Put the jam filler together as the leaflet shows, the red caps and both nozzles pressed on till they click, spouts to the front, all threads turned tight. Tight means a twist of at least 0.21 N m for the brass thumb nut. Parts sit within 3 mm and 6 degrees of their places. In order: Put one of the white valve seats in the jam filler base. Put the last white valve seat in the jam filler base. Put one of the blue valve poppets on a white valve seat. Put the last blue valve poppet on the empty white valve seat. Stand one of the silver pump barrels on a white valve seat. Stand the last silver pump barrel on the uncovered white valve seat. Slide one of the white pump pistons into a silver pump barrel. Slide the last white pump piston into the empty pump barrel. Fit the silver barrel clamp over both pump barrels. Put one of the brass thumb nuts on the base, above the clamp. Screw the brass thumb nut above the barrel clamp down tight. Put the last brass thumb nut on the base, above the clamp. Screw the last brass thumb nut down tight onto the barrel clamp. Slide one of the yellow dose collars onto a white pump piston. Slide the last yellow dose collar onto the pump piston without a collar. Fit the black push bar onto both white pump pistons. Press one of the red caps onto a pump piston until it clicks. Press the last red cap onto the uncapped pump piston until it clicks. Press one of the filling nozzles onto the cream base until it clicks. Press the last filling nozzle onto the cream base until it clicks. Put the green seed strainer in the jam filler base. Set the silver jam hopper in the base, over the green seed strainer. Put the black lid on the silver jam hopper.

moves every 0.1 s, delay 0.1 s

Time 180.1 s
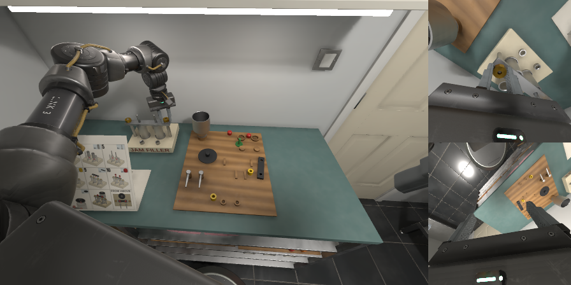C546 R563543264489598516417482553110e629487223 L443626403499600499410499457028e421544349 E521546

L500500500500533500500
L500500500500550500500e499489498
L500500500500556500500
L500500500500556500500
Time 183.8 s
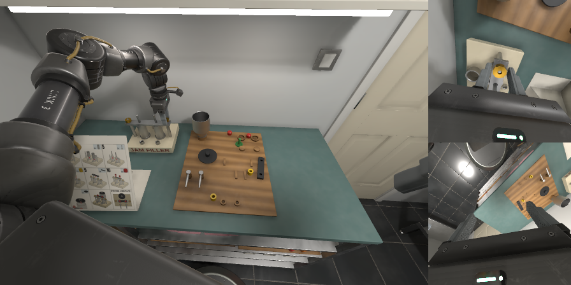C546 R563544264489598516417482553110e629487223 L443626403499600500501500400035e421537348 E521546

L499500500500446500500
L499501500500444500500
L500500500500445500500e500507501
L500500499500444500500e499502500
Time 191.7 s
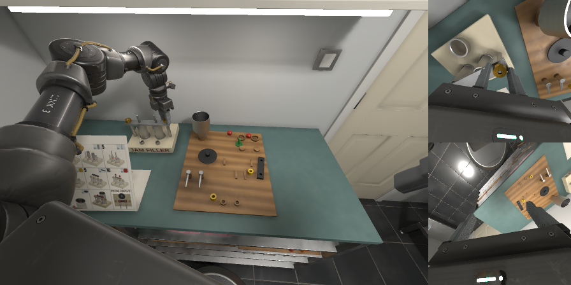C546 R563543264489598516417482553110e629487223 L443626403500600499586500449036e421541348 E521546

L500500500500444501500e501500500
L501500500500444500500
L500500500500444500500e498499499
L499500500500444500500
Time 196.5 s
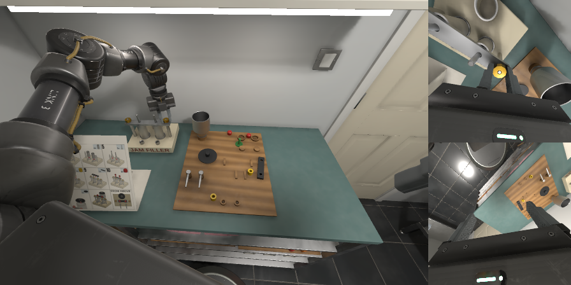C546 R563543264489598516417482553110e629487223 L443626403500600500596500527027e421537348 E521546

L500500499499556500500
L500500499499557500500e501500500
L499499499500557500500e500502501
L499499499500556500500
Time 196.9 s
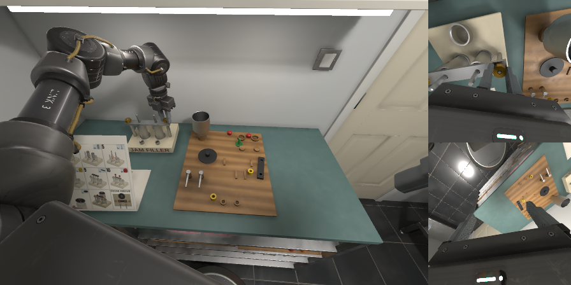C546 R563543264489598516417482553110e629487223 L443626403500600500586500450027e422537348 E521546

L499499499499556500500e501500500
L499499499499556500500e500502500
L499499500500552500500
L499499500500534500500
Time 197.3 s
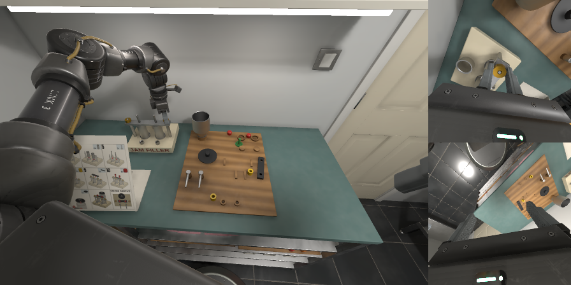C546 R563543264489598516417482553110e629487223 L443626403499600500524500403027e421537348 E521546

L499499500500513500500
hold
hold
hold
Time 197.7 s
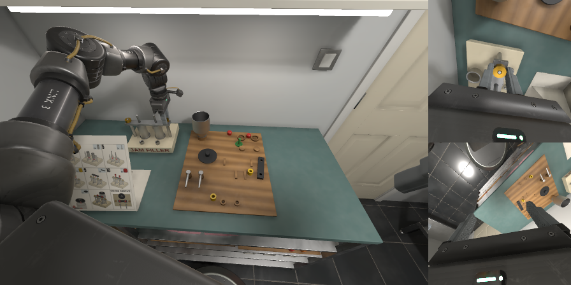C546 R563543264489598516417482553110e629487223 L443626403499600500494500400027e422537348 E521546

L499499500500513500500
L499499500499525500500
L499499500499520500500
L499499500500508500500
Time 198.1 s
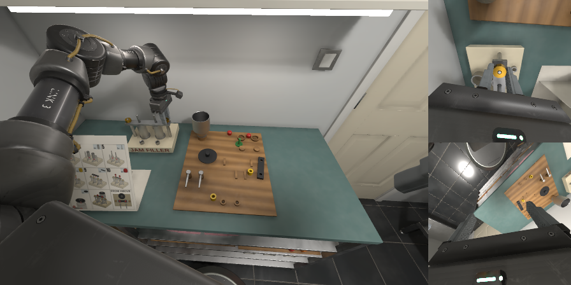C546 R563543264489598516417482553110e629487223 L443626403500600500473500404027e422536348 E521546

hold
hold
hold
L499499500500499500510
L499499500500499500509
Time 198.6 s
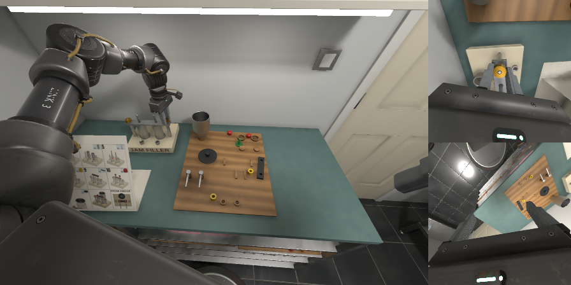C546 R563543264489598516417482553110e629487223 L443626403500600500470500405027e422535348 E521546

hold
hold
L501500500500488500500
L501500500500467500500
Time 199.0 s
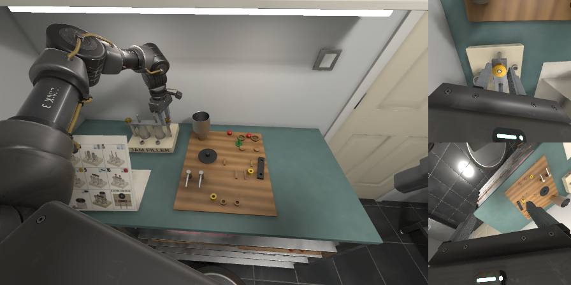C546 R563543264489598516417482553110e629487223 L443626403500600500476500403036e422536348 E521546

L500500500500450500500
L499500500500443500500
L499500500500442501500
L500500500500443501500
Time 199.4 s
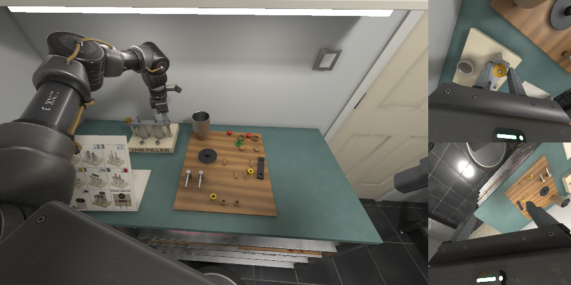C546 R563543264489598516417482553110e629487223 L443626403500600500540500408036e421539348 E521546

L501500500500443500500
L500500499501444500500e497503500
L500500500501443500500e497498499
L500500500500443500500e501498500
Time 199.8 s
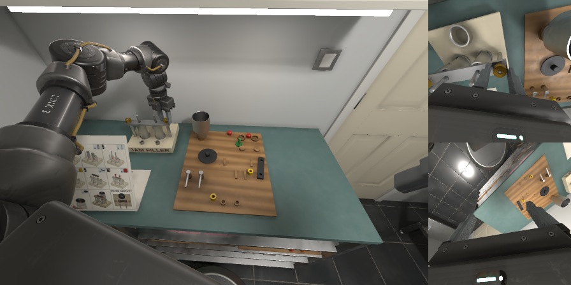C546 R563543264489598516417482553110e629487223 L443626403500600500597500475036e420542348 E521546

L500500500500443500500
L500500500500443501500e501500500
L500500500500442501500e500496499
L500499499500443500500
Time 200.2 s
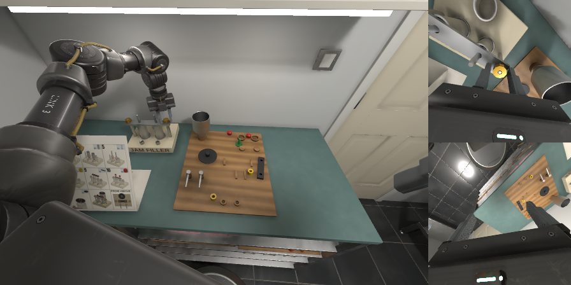C546 R563543264489598516417482553110e629487223 L443626403499600499589501545036e421542349 E521546

L500499499501443500500e499500500
L500500500500442500500e501499500
L501500500500443500500
L500500500500443500500e500500500
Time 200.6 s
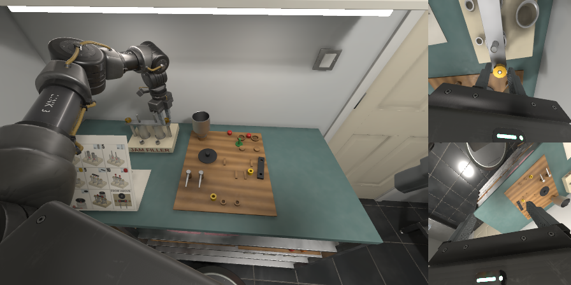C546 R563543264489598516417482553110e629487223 L443626403500600500519500598036e421542349 E521546

L499500500500443501500
L500499500500443500500e501498500
L500500500500443500500e501499500
L500500499500442500500e500499500
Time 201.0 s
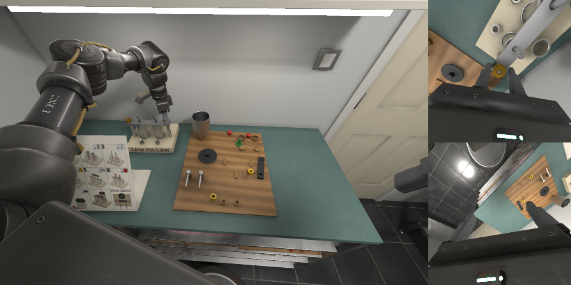C546 R563543264489598516417482553110e629487223 L443626403500600499451500587036e421542349 E521546

L500500500500443500500e500500500
L500500500501442500500
L500500500501444501500e500500500
L500500499500444500500
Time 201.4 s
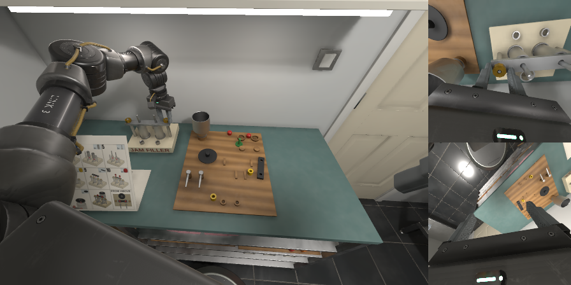C546 R563543264489598516417482553110e629487223 L443626403500600500403500523036e420542349 E521546

L500499500500455500500
L500500500500476500500
L500500500500493500500
hold
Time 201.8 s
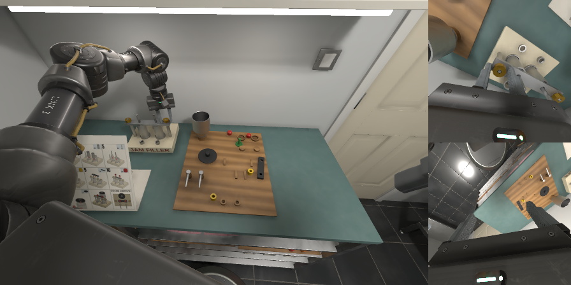C546 R563543264489598516417482553110e629487223 L443626403499600500404499473036e420543349 E521546

hold
L500500499500501500482
hold
L500500500
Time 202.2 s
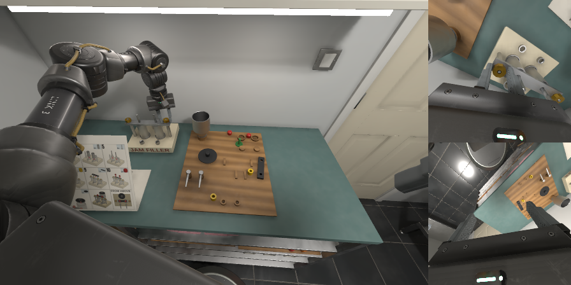C546 R563543264489598516417482553110e629487223 L443626403500600500404500473028e420543349 E521546

hold
L500500500500503500500
L500500500500521500500
L500500500500541500500e504490500
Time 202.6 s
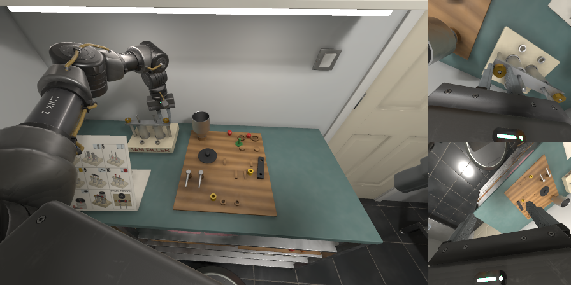C546 R563543264489598516417482553110e629487223 L443626403500600500401500484028e420543349 E521546

L500500500500553500500
L500500500500555500500
L500500500499555500500
L500499500499555500500
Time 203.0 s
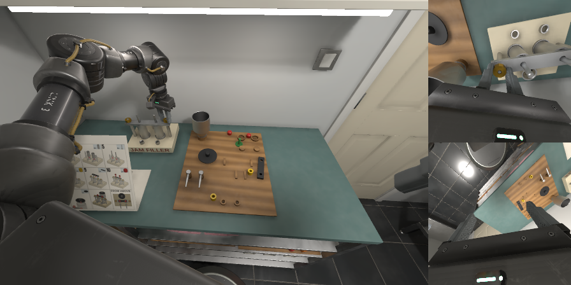C546 R563543264489598516417482553110e629487223 L443626403500600500413500548028e421540348 E521546

L500499500500555500500
L500499500500554500500e500499500
L500499500500555500500
L500499500500555500500e500500500
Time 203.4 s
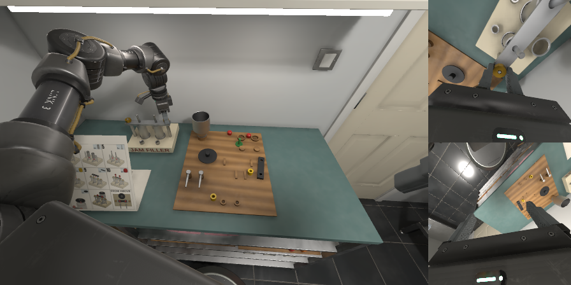C546 R563543264489598516417482553110e629487223 L443626403499600500472500596028e422538348 E521546

L500499500500555500500
L500499500499555500500e501500500
L500499500499555500500e500502500
L500499500499555500500
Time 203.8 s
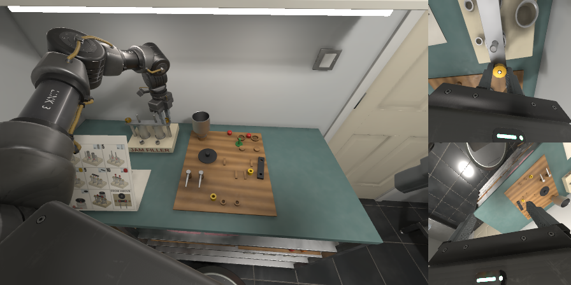C546 R563543264489598516417482553110e629487223 L443626403499600500548501588028e422537348 E521546

L500499500500554500500e500500500
L500499500500554500500
L500499500500555500500e499501500
L500499500500556500500
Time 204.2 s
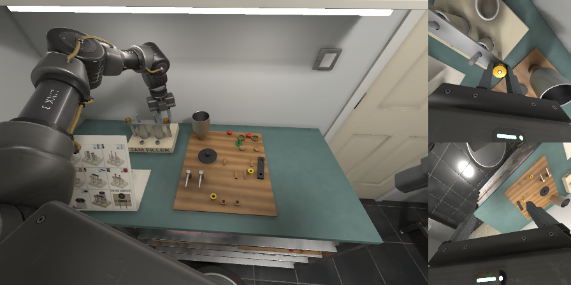C546 R563543264489598516417482553110e629487223 L443626403499600500598501520028e422537348 E521546

L500499500499555500500e500501500
L500499500499555500500e500501500
L500499500500554500500
L500499500500555500500e500500500
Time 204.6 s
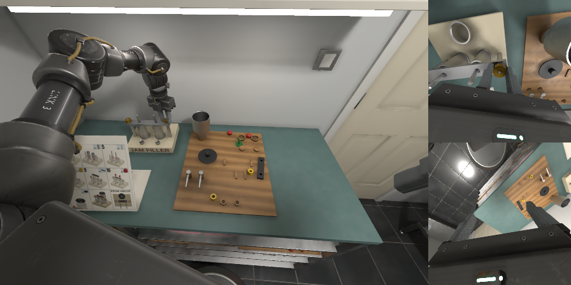C546 R563544264489598516417482553110e629487223 L443626403499600500588500453028e422538348 E521546

L500499500500555500500e498503500
L500499500499555500500
L500499500499554500500e500498499
L499499500500551499500
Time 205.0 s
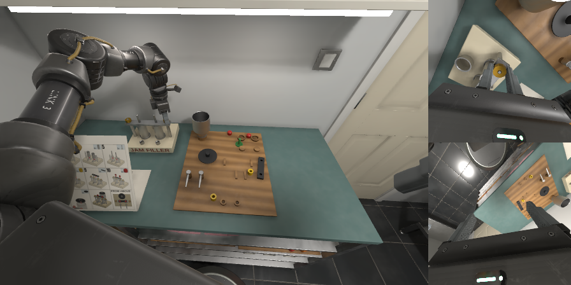C546 R563543264489598516417482553110e629487223 L443627403499600500531500405028e422538348 E521546

L499499500500534499500
L499499500500514500500
hold
hold
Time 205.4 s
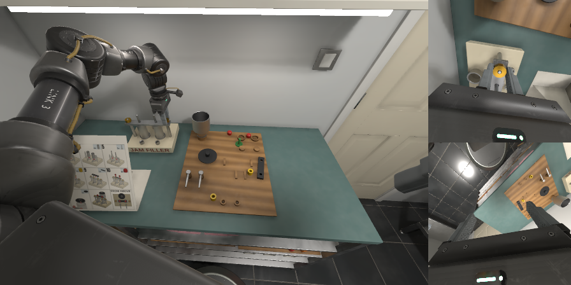C546 R563543264489598516417482553110e629487223 L443626403500600500491500400028e422536348 E521546

hold
L500499500500499500510
L500499500500499500508
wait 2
L500500499500488501500
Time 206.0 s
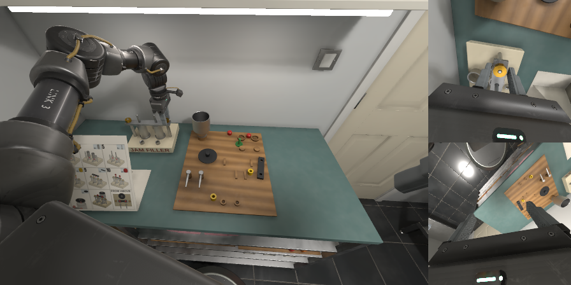C546 R563543264489598516417482553110e629487223 L443626403500600500491500400036e422536348 E521546

L500500499500468501500
L500500500500452500500
L499500500500446500500
L499500500500444500500
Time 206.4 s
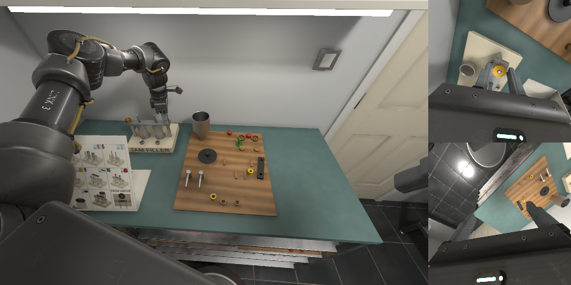C546 R563543264489598516417482553110e629487223 L443626403499600500529500404036e421538348 E521546

L500500500500445500500
L500500500501445500500e500504501
L500500500501446500500e499500500
L500499500500445500500e501498500
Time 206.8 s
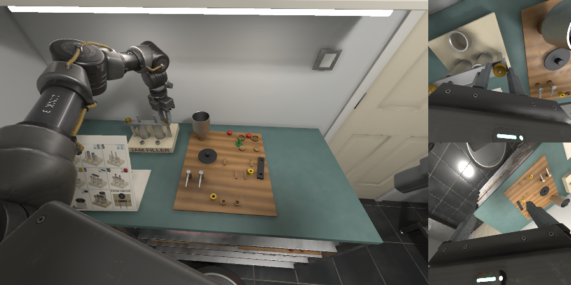C546 R563543264489598516417482553110e629487223 L443626403499600500588500453036e421542349 E521546

L500499499500445500500
L501500500500445500500e501499500
L500501500500445501500
L500500500500445501500e502498500
